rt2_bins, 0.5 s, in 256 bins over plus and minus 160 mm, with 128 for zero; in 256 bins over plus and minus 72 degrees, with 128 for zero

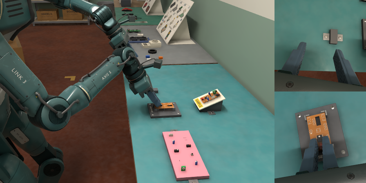R 535 -45 40, 55 -8 -83, -14 -99 -1, 9. L 502 170 133, 57 -17 -81, -28 -96 1, 50. Base. Camera 279 -791 494, 21 86 -46, 97 -23 1

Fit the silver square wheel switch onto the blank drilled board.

0 131 94 151 128 128 128 208 128 128 128 128 128 128 139 128 128 128
